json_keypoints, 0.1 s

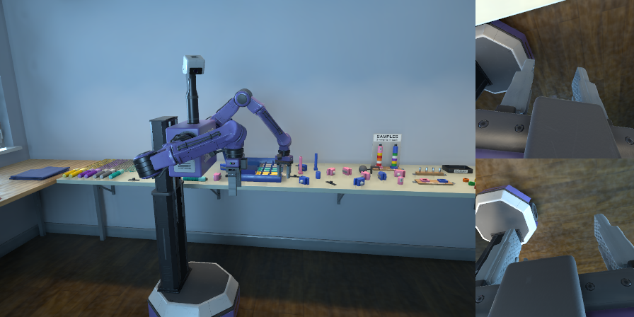R 351 -482 249, 0 0 -100, 0 -100 0, 94. L 513 228 93, 0 0 -100, 90 -43 0, 49. Base. Camera 560 -1625 641, -17 96 -23, 99 16 -3
{"right": {"points": [351.2, -481.7, 369.5, 350.9, -424.6, 249.5, 350.9, -538.6, 249.5]}, "left": {"points": [513.4, 227.8, 212.8, 544.1, 212.7, 92.6, 481.5, 242.7, 92.9]}, "base": [0.0, 0.0, 0.000]}

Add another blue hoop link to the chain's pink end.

{"right": {"points": [349.6, -481.7, 370.0, 349.6, -424.7, 250.1, 349.6, -538.7, 250.0]}, "left": {"points": [512.0, 227.7, 213.5, 543.0, 212.6, 93.5, 480.4, 242.6, 93.6]}, "base": [19.8, 0.0, 0.002]}
